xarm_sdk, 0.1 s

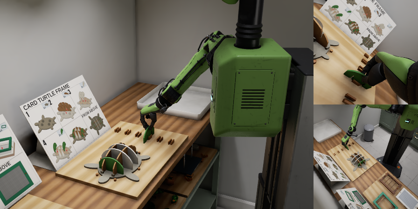R 328 -603 75, 0 -15 -99, 90 -42 7, 1, tips 15 39 124, 24 55 126, 6 55 125, -10 40 60. Base. Camera 272 973 872, 1 -92 -40, -100 -1 0
arm.set_servo_cartesian([328.5, -602.6, 75.3, 176.2, 7.6, 64.6])
arm.set_gripper_position(5)
arm.move_thumb(14.8, 39.4, 124.1)
arm.move_index(23.7, 54.5, 125.6)
arm.move_middle(6.3, 55.5, 124.7)
arm.move_ring(-9.9, 40.2, 60.5)
base.move(0.0, 0.0, 0.0)

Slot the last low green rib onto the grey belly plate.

arm.set_servo_cartesian([328.5, -602.9, 77.0, 176.1, 7.6, 64.6])
arm.set_gripper_position(0)
arm.move_thumb(15.9, 50.9, 120.5)
arm.move_index(22.2, 47.4, 123.5)
arm.move_middle(6.0, 50.3, 122.1)
arm.move_ring(-9.9, 40.2, 58.4)
